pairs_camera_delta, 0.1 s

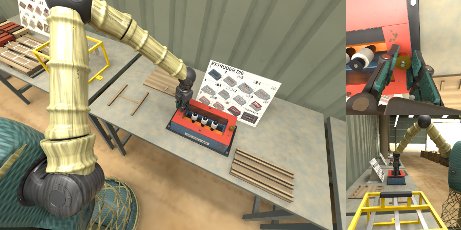R 53 -51 936, -5 57 82, -64 -65 41, 26. Base. Camera 863, 5 -57 -82

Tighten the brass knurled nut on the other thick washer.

position x=-3 y=+0 z=+1 rotation rx=-0.1 ry=-0.5 rz=+0.3 grip=+14 | base forward=+0 left=+0 turn_left=+0.0
